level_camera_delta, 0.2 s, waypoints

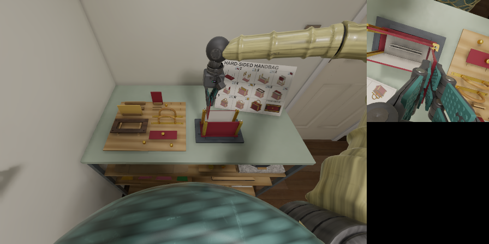R 124 486 528, 0 100 -6, -100 0 1, 4. Base. Head -10 51. Camera 731, 0 78 63, 100 0 0

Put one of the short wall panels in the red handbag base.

R496501500500499499496 B500500500
